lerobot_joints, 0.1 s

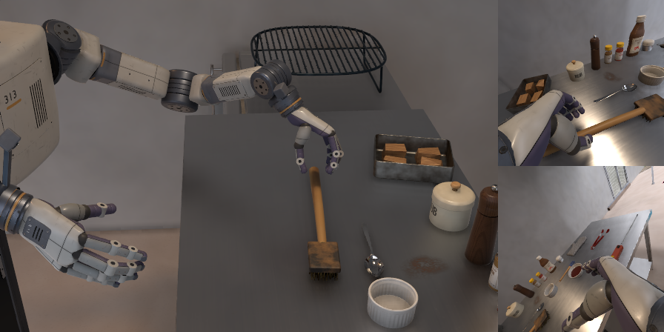R joints 49 104 -43 135 -127 34 -45, 500 -330 291, 61 68 -40, 71 -70 -12, 96, tips 15 -12 123, 21 106 124, 4 106 125, -13 107 122, -28 104 102. L joints 50 37 -33 89 45 -72 52, 688 224 104, 11 -43 -90, -96 -27 0, 42, tips 15 -18 124, 21 -76 125, 4 -75 125, -12 -76 122, -27 -78 110. Torso joints 717. Base. Camera 891 -1011 883, -24 81 -53, 96 28 0
{"right_j1.pos": 49.0, "right_j2.pos": 103.9, "right_j3.pos": -42.9, "right_j4.pos": 134.8, "right_j5.pos": -126.8, "right_j6.pos": 33.8, "right_j7.pos": -45.4, "right_grip.pos": 100, "right_thumb_x.pos": 14.9, "right_thumb_y.pos": -12.0, "right_thumb_z.pos": 123.1, "right_index_x.pos": 21.1, "right_index_y.pos": 105.6, "right_index_z.pos": 124.2, "right_middle_x.pos": 3.9, "right_middle_y.pos": 106.3, "right_middle_z.pos": 125.3, "right_ring_x.pos": -12.6, "right_ring_y.pos": 106.7, "right_ring_z.pos": 121.6, "right_little_x.pos": -28.2, "right_little_y.pos": 104.4, "right_little_z.pos": 102.2, "left_j1.pos": 49.7, "left_j2.pos": 36.6, "left_j3.pos": -33.3, "left_j4.pos": 89.3, "left_j5.pos": 44.8, "left_j6.pos": -71.8, "left_j7.pos": 52.4, "left_grip.pos": 44, "left_thumb_x.pos": 15.1, "left_thumb_y.pos": -18.3, "left_thumb_z.pos": 124.1, "left_index_x.pos": 21.0, "left_index_y.pos": -75.5, "left_index_z.pos": 125.2, "left_middle_x.pos": 4.1, "left_middle_y.pos": -74.9, "left_middle_z.pos": 125.4, "left_ring_x.pos": -12.4, "left_ring_y.pos": -75.9, "left_ring_z.pos": 121.7, "left_little_x.pos": -27.2, "left_little_y.pos": -78.0, "left_little_z.pos": 109.5, "t1.pos": 717.3, "forward.pos": 0.0, "left.pos": 0.0, "turn_left.pos": 0.0}

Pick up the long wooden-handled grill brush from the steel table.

{"right_j1.pos": 49.1, "right_j2.pos": 104.0, "right_j3.pos": -43.0, "right_j4.pos": 134.9, "right_j5.pos": -126.7, "right_j6.pos": 33.7, "right_j7.pos": -45.3, "right_grip.pos": 100, "right_thumb_x.pos": 14.9, "right_thumb_y.pos": -12.0, "right_thumb_z.pos": 123.1, "right_index_x.pos": 21.1, "right_index_y.pos": 105.6, "right_index_z.pos": 124.3, "right_middle_x.pos": 3.9, "right_middle_y.pos": 106.3, "right_middle_z.pos": 125.3, "right_ring_x.pos": -12.6, "right_ring_y.pos": 106.7, "right_ring_z.pos": 121.6, "right_little_x.pos": -28.2, "right_little_y.pos": 104.3, "right_little_z.pos": 102.2, "left_j1.pos": 49.6, "left_j2.pos": 35.2, "left_j3.pos": -34.6, "left_j4.pos": 87.3, "left_j5.pos": 43.5, "left_j6.pos": -70.3, "left_j7.pos": 50.9, "left_grip.pos": 44, "left_thumb_x.pos": 15.2, "left_thumb_y.pos": -18.0, "left_thumb_z.pos": 124.2, "left_index_x.pos": 20.9, "left_index_y.pos": -75.6, "left_index_z.pos": 125.1, "left_middle_x.pos": 4.1, "left_middle_y.pos": -74.8, "left_middle_z.pos": 125.4, "left_ring_x.pos": -12.5, "left_ring_y.pos": -76.3, "left_ring_z.pos": 121.7, "left_little_x.pos": -27.1, "left_little_y.pos": -78.0, "left_little_z.pos": 109.5, "t1.pos": 717.3, "forward.pos": 0.0, "left.pos": 0.0, "turn_left.pos": 0.0}
